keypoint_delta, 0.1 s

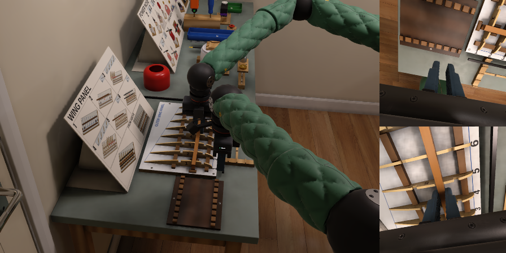R 48 849 1083, 0 100 -1, 99 0 -11, 11. L 102 761 817, 0 100 0, 11 0 99, 14. Camera 878, 1 61 79, 100 -2 0

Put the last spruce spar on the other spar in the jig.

R500501499511500500489500503 L500500500499500501500500501
